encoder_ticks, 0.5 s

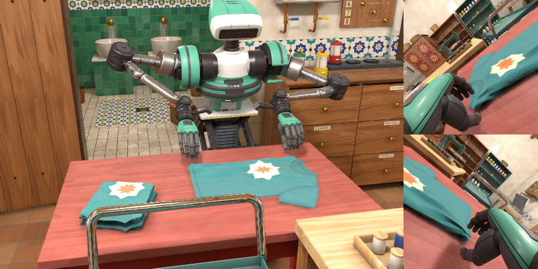R joints -19 112 5 141 6 -54 109, 488 -260 47, 39 -2 -92, 92 -5 39, 42, tips 15 19 124, 21 75 125, 4 75 125, -12 76 122, -28 78 109. L joints 73 54 -81 134 10 -78 81, 506 104 49, 38 -1 -93, -92 5 -38, 41, tips 15 -19 124, 21 -75 125, 4 -75 126, -12 -75 122, -28 -78 109. Torso joints 174. Base. Camera 1802 -507 644, -91 19 -36, 21 98 -1
1829,3317,2109,3648,2116,1435,3289,42,15,19,124,21,75,125,4,75,125,-12,76,122,-28,78,109,2882,2668,1131,3576,2158,1157,2973,41,15,-19,124,21,-75,125,4,-75,126,-12,-75,122,-28,-78,109,174,0,0,2048

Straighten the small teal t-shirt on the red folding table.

1990,3510,2108,3588,2555,1603,3146,42,15,18,125,21,75,125,4,75,125,-12,76,122,-28,78,109,2975,2628,1231,3513,2463,1096,2856,41,15,-19,124,21,-75,125,4,-75,126,-12,-75,122,-28,-78,109,173,0,0,2048
